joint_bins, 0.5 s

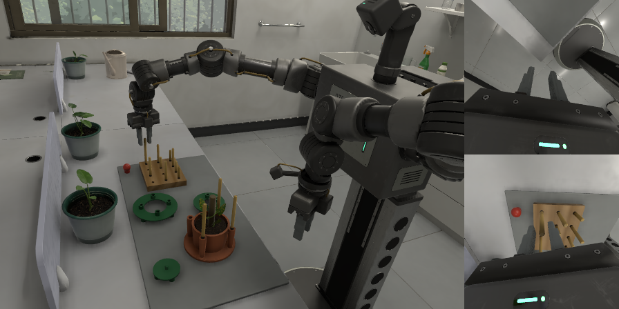R joints 100 35 -134 44 -67 32 -2, 625 -525 140, 0 0 -100, -97 -26 0, 26. L joints 123 30 -114 135 -65 16 133, 391 200 247, 0 0 -100, -87 -50 0, 30. Torso joints 703. Base. Camera 814 666 773, -38 -78 -49, -92 39 8

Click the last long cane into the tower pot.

123 129 140 123 121 121 121 0 128 128 128 128 128 128 128 69 128 128 128 128
